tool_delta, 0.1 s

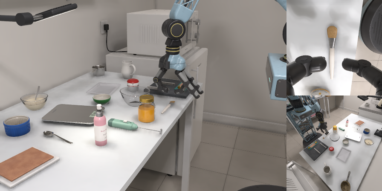R 125 425 1213, 0 100 0, 90 0 -43, 26, tips 0 -26 158, 30 125 157, 0 24 160, -30 125 157. Camera 492, 0 34 94, 100 0 0

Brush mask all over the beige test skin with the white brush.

R501501500500501499499t500500500i500500500m500500499r500499500
